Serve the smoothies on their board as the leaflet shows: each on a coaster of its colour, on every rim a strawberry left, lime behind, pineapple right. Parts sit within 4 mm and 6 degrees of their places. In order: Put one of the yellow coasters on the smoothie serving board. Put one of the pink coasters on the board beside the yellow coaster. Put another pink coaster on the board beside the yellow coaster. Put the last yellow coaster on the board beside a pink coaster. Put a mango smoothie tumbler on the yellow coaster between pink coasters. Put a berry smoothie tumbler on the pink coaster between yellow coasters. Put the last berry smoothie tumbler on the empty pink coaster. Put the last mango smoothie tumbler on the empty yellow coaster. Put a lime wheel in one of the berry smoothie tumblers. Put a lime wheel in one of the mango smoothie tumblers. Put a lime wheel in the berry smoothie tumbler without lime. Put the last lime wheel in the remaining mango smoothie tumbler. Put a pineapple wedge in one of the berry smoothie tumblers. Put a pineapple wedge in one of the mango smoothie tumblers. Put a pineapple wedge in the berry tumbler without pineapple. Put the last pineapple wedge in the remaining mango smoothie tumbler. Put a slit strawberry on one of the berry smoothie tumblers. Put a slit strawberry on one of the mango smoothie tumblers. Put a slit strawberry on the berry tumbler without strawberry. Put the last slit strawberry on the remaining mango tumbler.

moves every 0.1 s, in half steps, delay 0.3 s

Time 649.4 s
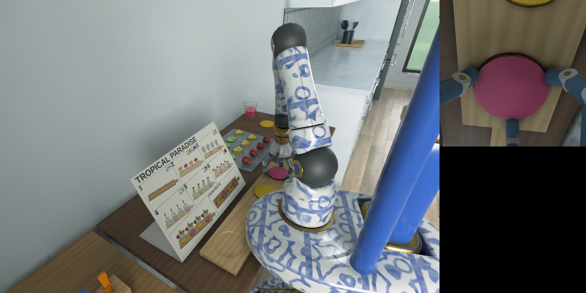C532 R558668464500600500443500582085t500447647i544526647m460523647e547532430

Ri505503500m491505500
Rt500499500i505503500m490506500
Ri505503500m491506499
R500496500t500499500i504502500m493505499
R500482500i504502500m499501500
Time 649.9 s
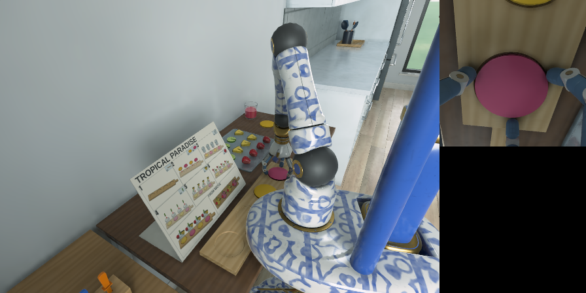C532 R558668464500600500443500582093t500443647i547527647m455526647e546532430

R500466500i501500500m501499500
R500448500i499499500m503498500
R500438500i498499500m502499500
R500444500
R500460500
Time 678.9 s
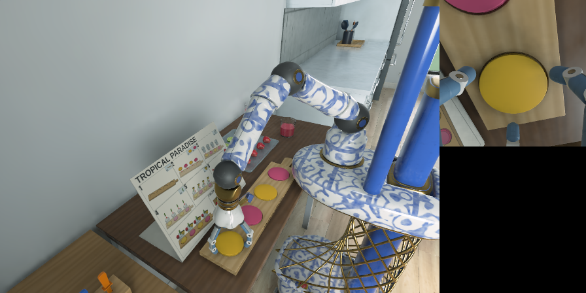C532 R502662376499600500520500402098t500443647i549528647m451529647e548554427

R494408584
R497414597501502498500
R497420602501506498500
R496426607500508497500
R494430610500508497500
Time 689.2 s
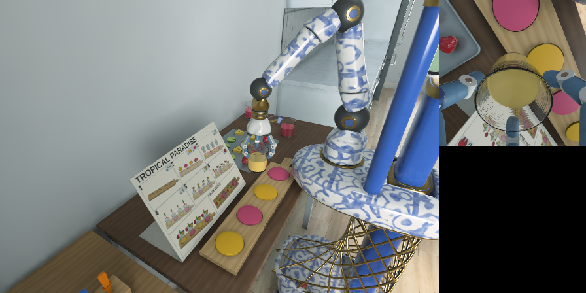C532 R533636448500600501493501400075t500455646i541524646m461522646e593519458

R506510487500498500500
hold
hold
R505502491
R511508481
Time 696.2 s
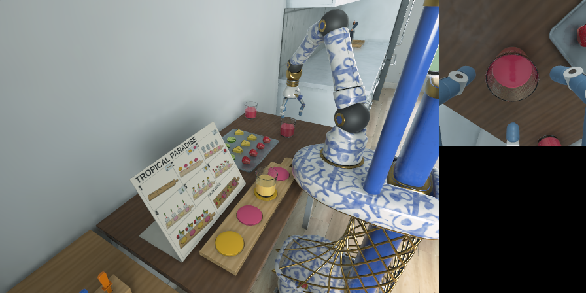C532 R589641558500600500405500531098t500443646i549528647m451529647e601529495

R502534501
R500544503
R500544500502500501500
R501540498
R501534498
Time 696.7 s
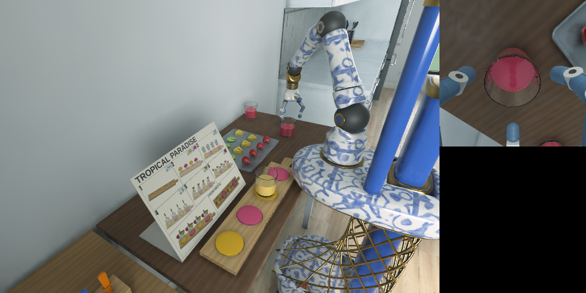C532 R589647558500600499405500531098t500443646i549528647m451529647e601531498

R500526500
R500518500
R500508500
hold
R498500499
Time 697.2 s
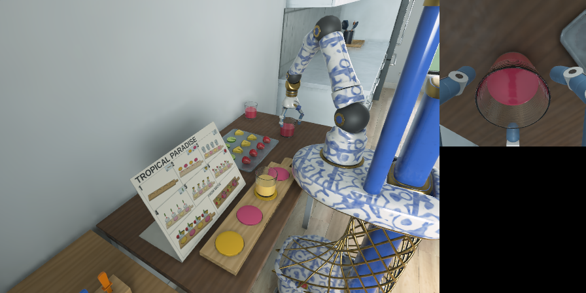C532 R589655558499600500405499531098t500443646i549528647m451529647e600535502

hold
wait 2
Rt500506500i496497500m504498500
hold
Rm504498500
Rt500504500i496498500m504497500
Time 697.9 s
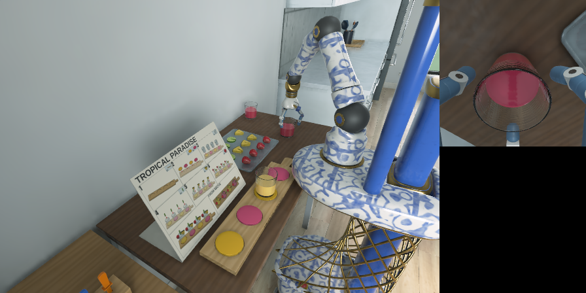C532 R589656558499600500405499531096t500444646i549528647m452528647e600535502

Rt500504500i496498500m504497500
Rt500504500i496498500m504497500
Rt500505500i496498500m504498500
Rt500499500i496498500m504498500
Rt500499500i496498500m504497500
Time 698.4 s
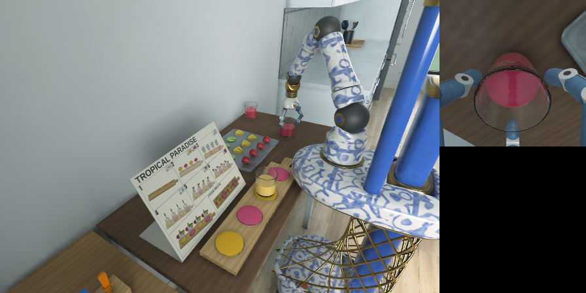C532 R589656558499600500405499531082t500452646i543524647m458524647e600535502

Rt500503500m503498500
Rt500510499i489494498m511494498
Rt500516498i482490496m519490496
Rt500518497i479488495m521488494
Rt500517497
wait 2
R500486500
R500472500
R494454498
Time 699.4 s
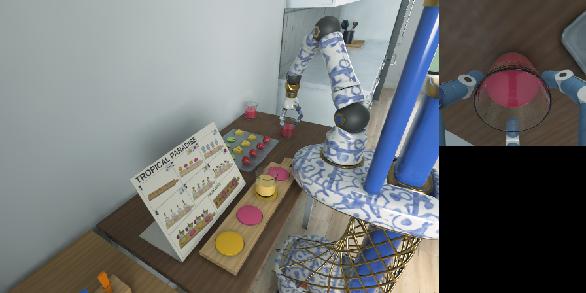C532 R589656558500600500405500531075t500454647i539523646m461523647e600535502

R485440493
R469432481
R452428470
R438430458
R431432455
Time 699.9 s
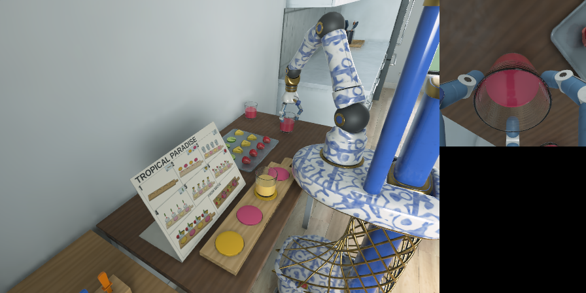C532 R585644556499600501405499531075t500454647i539523647m461522647e600530495

R428434449
R426436448500498500500
R427440444500492500500
R428444442498484499500
R427448438497476500500
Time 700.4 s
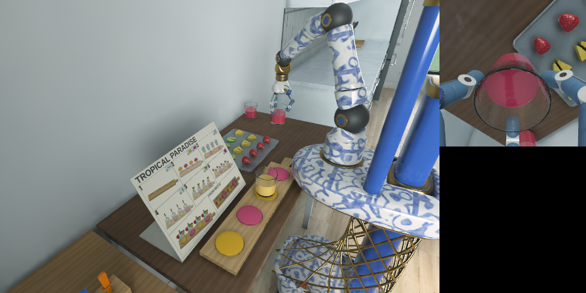C532 R568627544500600501405499531075t500454647i539523646m461522647e599523481

R426450435499470502500
R429454432499462502500
R430458428500456500500
R433466425500450500500
R434470421499444502500
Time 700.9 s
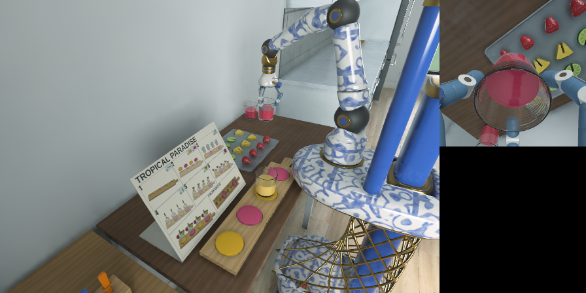C532 R549614527500600501400500508075t500454647i539523646m461522647e599520471

R437476416497436500500
R441482411497432500500
R445490407500430500500
R449496405500430500500
R456504403499430502500i479489495m520490495
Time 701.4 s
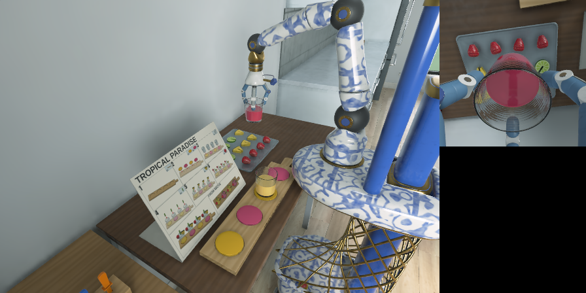C532 R532607506500600500410500457075t500454647i539523646m461522647e598519465

R459510403497432500500
R466514401497438500500
R469520400499444502500
R474526400499452502500
R480532400500458500500
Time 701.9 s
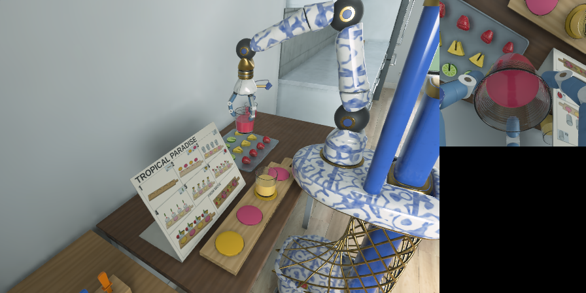C532 R521609481500600500452500412075t500454647i539523646m461523647e595519462

R483536402500464500500
R486538402499470502500
R490542403497478500500
R493544403497484500500
R496546405
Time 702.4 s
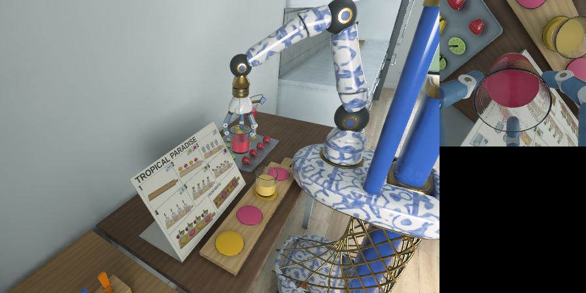C532 R516619455500600501487501401075t500454647i539523646m461523647e589520459

R499548405
R502550408
R504550412
R506544424
R509536437
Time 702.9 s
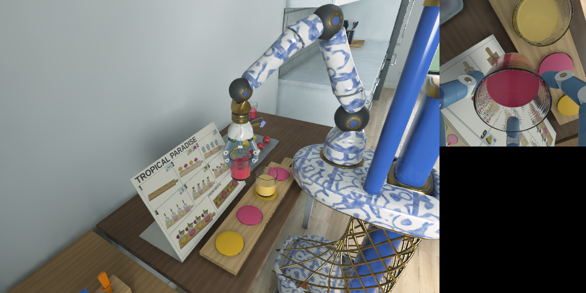C532 R515632430500600500494500400075t500454647i539523646m461523647e578525456

R509528455
R509520468
R504508483
R502500494
hold
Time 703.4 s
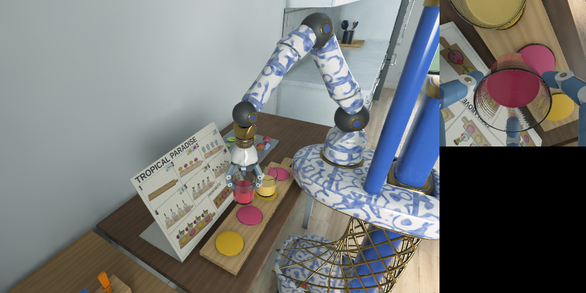C532 R517642414500600500494500400075t500454647i539523646m461523647e570529450

hold
hold
hold
R505502491
R511510478
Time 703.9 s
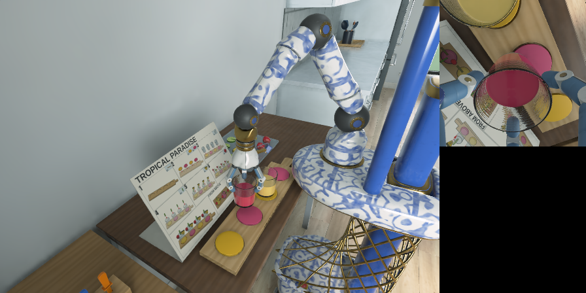C532 R517642414500600499494499400075t500454647i539523646m461523647e570529450

R516516466
R517518462
R515520470
R510520482501500498500
R504516493
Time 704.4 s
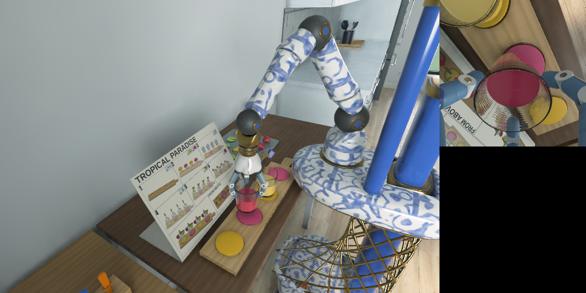C532 R520646408500600500494500400075t500454647i539523646m461523647e568530446

R501512498
hold
hold
hold
hold
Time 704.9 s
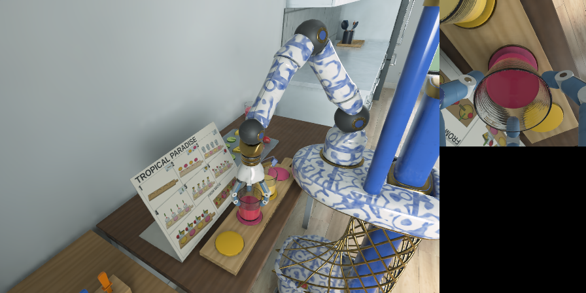C532 R521650405500600500494500400075t500454647i539523646m461523647e566532444

hold
R500498500
hold
hold
R502496501
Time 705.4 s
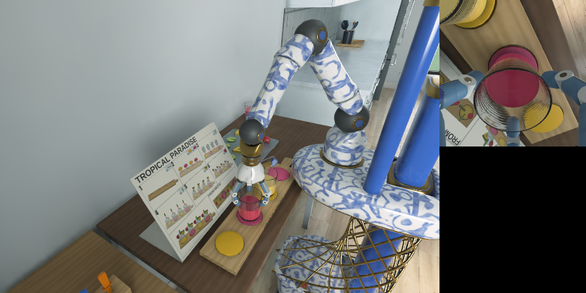C532 R521650405500600500494500400075t500454647i539523646m461523647e566532444

R502494501
hold
R501494498
R501496498
R503498500
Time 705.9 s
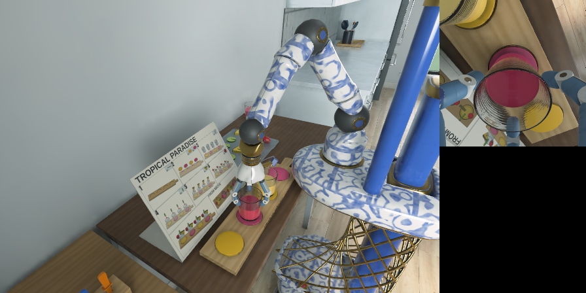C532 R521650405500600500494500400075t500454647i539523646m461523647e566532445

R502502501
hold
R500500500
hold
hold
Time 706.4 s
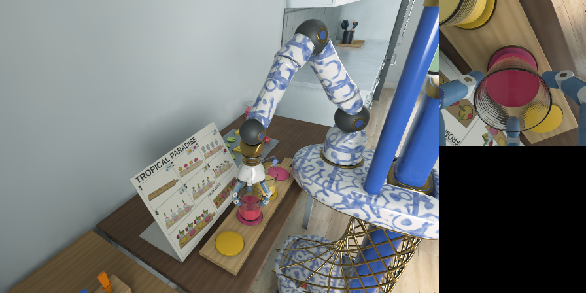C532 R521650405500600500494500400075t500454647i539523646m461523647e566532444

R500500500t500512498i484492497m516493497
Rt500504499i494497499m505497499
Rt500499500i501500500m499500500
Rt500499500i501501500m499500500
Rt500498500i501501500m499501500
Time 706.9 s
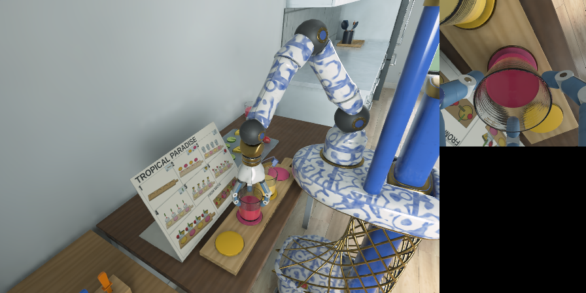C532 R521650405500600500494500400076t500454647i539523647m461523647e566532444

Rt500498500i502501500m498501500
Rt500495500i505503500m495503500
Rm495503500
Ri503502500m496502500
hold
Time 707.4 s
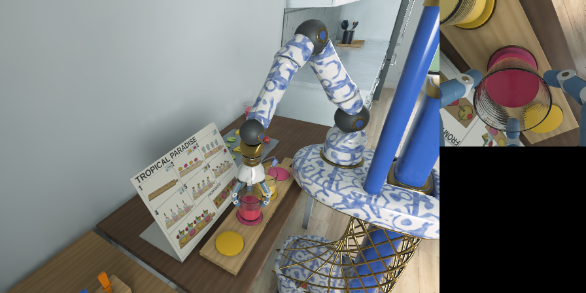C532 R521650405500600500494500400083t500450647i542525647m458525647e566532444

Ri501500500
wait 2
R500486500t500496500i504502500m496502500
R500470500
R502454501
R500446500
R500440500
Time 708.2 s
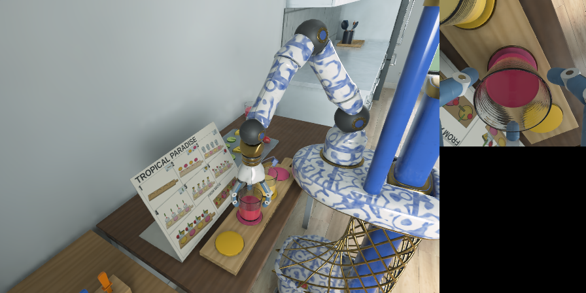C532 R521648405500600500494500400094t500445647i547527647m453527647e567531445

R500440500
R500450500
R500464500
R499482502
hold
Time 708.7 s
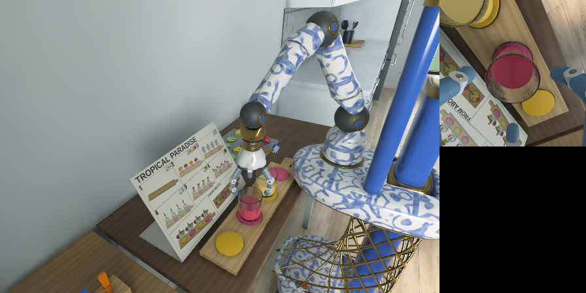C532 R521634405500600500494500400098t500443647i549529647m451528647e575526447

R500500500
hold
B500499499
B503493491
B507482476
B512470459
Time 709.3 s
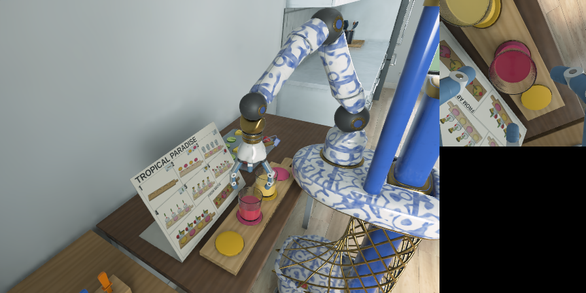C532 R521631405500600500494500400098t500443647i549529647m451528647e576525447

B516459445
B518452436
B518449431
B518449432
B517454439
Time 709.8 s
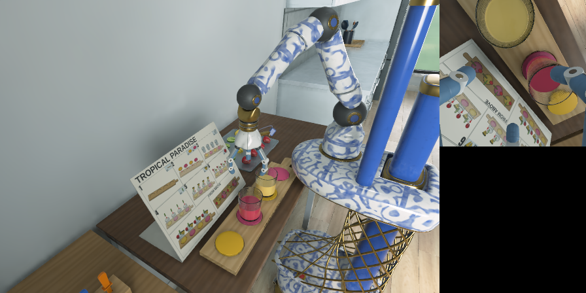C532 R520631434500600500481500402098t500443647i549529647m451528647e582525472

B515462450
B511474464
B505487482
hold
hold
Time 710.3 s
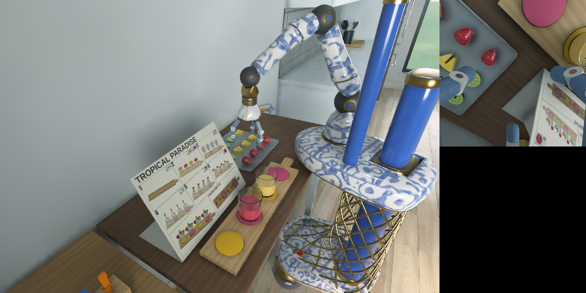C532 R528631481500600500461500408098t500443647i549529647m451528647e594525503

hold
hold
hold
hold
hold
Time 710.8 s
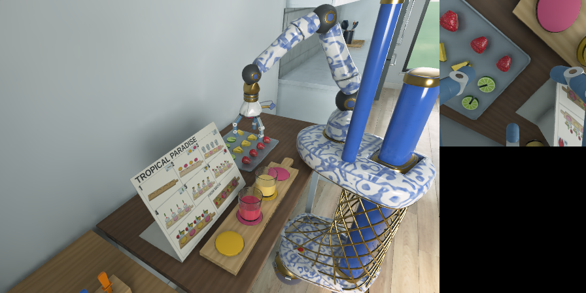C532 R529631485500600500459500409098t500443647i549529647m451528647e595525504

R503494521500504500500
R505488546500506500500
R510488579500512500500
R511494601500516500500
R513498615500522500500
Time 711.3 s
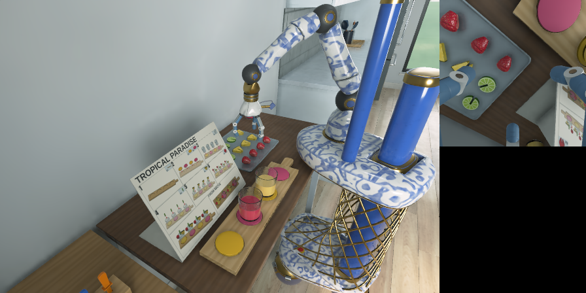C532 R529630487500600500457500410098t500443647i549529647m451528647e597525505

R515502622500526500500
R515504625501530498500
R516506626503534500500
R515506625503540500500
R516506624502544501500
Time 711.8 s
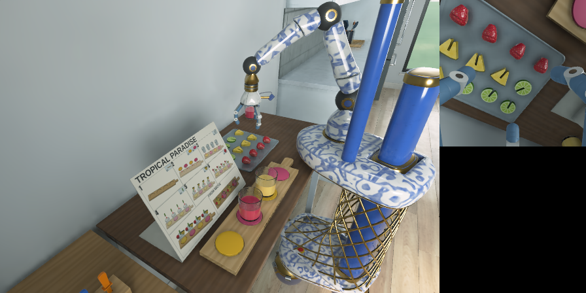C532 R532629515500600499442499419098t500443647i549529647m451528647e601524512

R515508625500548500500
R515508625502550501500
R513510624503550500500
R515510622503550500500
R513512624503548500500
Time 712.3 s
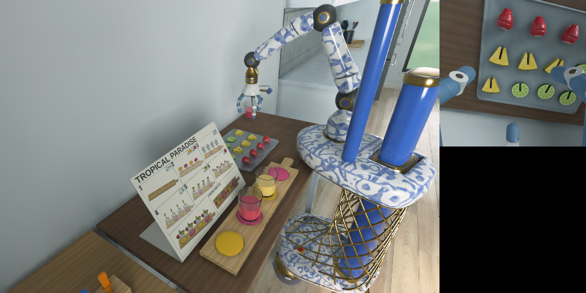C532 R536631547500600499415500447098t500443647i549529647m451528647e600528523

R515512625502546501500
R515514622502542501500
R515514622502538501500
R513516624503532500500
R515518622503526500500
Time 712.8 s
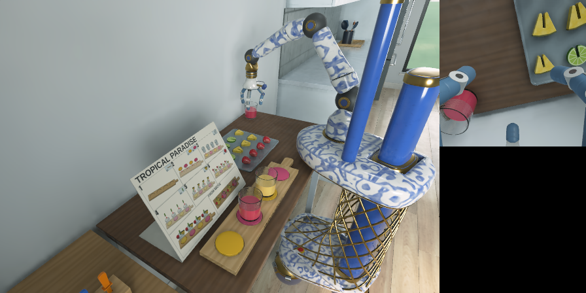C532 R539634580500600499401500488098t500443647i549529647m451528647e596537537

R514520617502522501500
R512520604502518501500
R508520580502512501500
R505520554502508501500
R502512525
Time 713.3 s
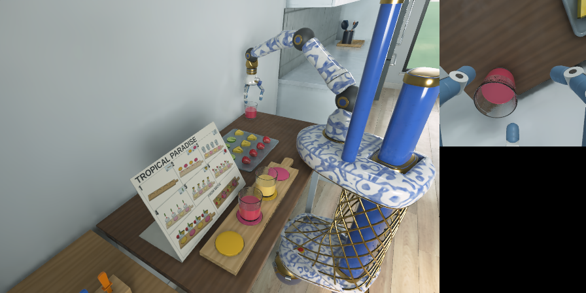C532 R543638611500600499401500514098t500443647i549529647m451528647e592555553

R499504507
hold
hold
R499516502
R502534501503500500500
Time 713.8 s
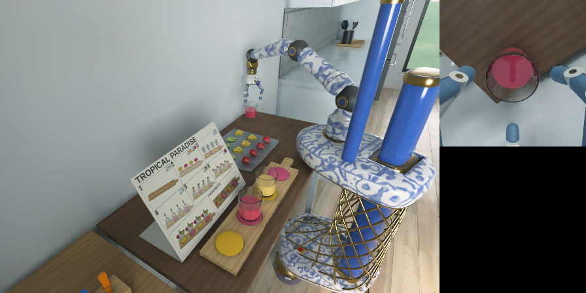C532 R544641621500600499402500519098t500443647i549529647m451528647e592562558

R502542501
R500540500
R500538500
R500536500
R500526500
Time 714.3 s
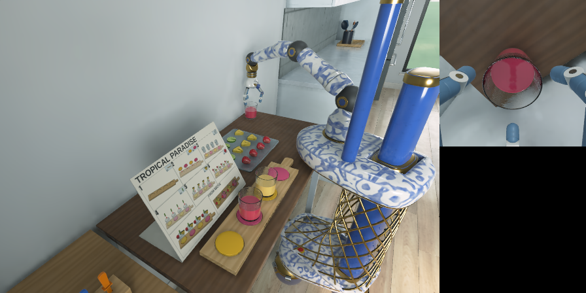C532 R544648621500600501402500519098t500443647i549529647m451528647e591565558

R500518500
hold
hold
hold
Rt500504500i498498500m503499500
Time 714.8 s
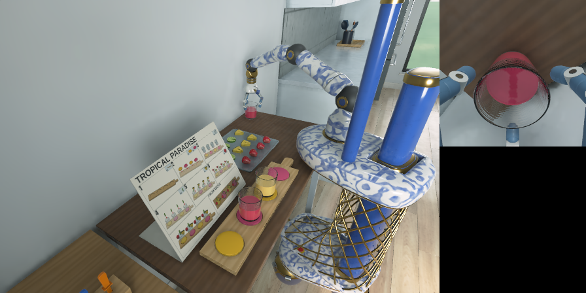C532 R544655622500600501402500519098t500443647i549529647m451528647e590567559

Rt500506500i496497500m504498500
hold
Ri495498500m504497500
Rt500502500i495498500m504497500
Rt500504500i495498500m504497500
Rt500504500i496497500m504498500
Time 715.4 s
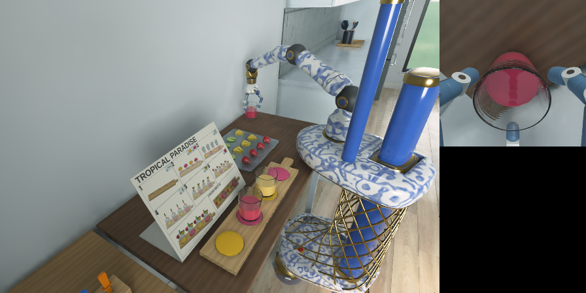C532 R544655621500600501402500519089t500449647i546526647m454527647e590567559

Rt500505500i496497500m504498500
Rt500499500i500499500m504498500
R500500500t500499500m504498500
Rt500501500i499499500m501499500
Rt500509499i490495499m509495499
Rt500515498i482490497m516491497
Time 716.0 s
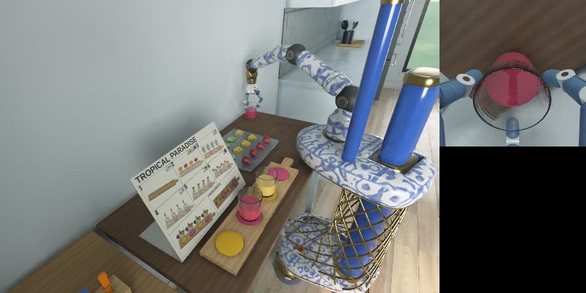C532 R544655622500600501402500519078t500452647i541524647m460523647e590567559

Rt500518497i478487495m521488495
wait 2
R500488500
R500474497
R500458494500498500500
R500450487
R505450470500494500500
R505456447500492500500
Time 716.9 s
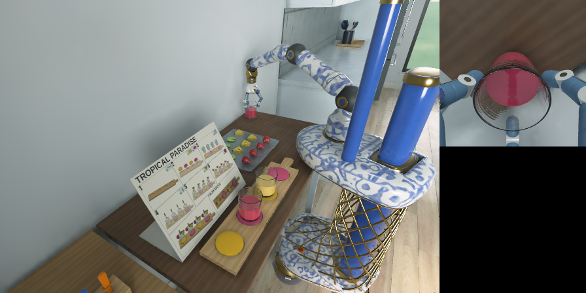C532 R544653621500600501402500519075t500454647i540523647m461522647e591565558

R506462424500488500500
R508468407498486499500
R510476398498482499500
R510480396498480499500
R510484396498478499500
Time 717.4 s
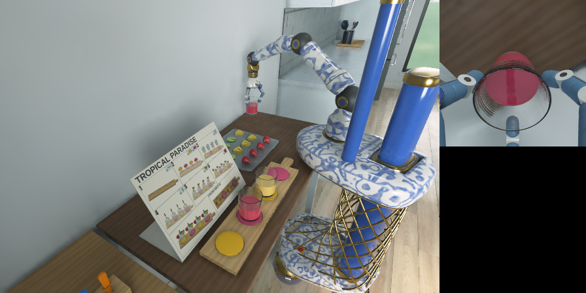C532 R545642609500600501401499511075t500454647i540523647m462522647e595548548

R510486396498476499500
R511488394497472500500
R511490394497470500500
R508490394498466499500
R508492394498464499500
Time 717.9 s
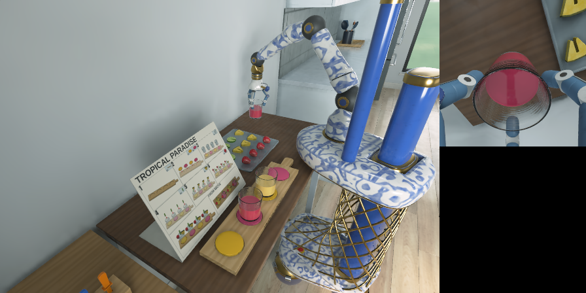C532 R548639582500600502400500492075t500454647i540523647m462522647e601533533

R508494394498464499500
R511494394498462499500
R508496394498460499500
R508496394498462499500
R508498394498462499500m521489495
